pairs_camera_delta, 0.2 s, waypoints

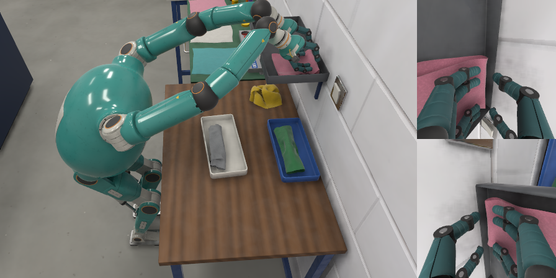R 370 -273 1175, 78 35 51, -61 56 55, 21, tips 0 -20 145, 12 18 146, -12 18 147. L 365 -345 1241, 78 42 46, 62 -55 -56, 21, tips 0 19 145, 12 -18 147, -12 -19 146. Base. Camera 1045, -1 -68 -74

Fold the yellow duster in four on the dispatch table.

R: position x=+11 y=-7 z=-7 rotation rx=+0.5 ry=+5.9 rz=-5.3 grip=+1 thumb thumb_x=+0 thumb_y=+0 thumb_z=+0 index index_x=+0 index_y=+1 index_z=+0 middle middle_x=+0 middle_y=+0 middle_z=+0 | L: position x=+11 y=-7 z=-7 rotation rx=+0.5 ry=+6.0 rz=-5.6 grip=+1 thumb thumb_x=+0 thumb_y=+1 thumb_z=+0 index index_x=+0 index_y=+0 index_z=+0 middle middle_x=+0 middle_y=+0 middle_z=+0 | base forward=+0 left=+0 turn_left=+0.0
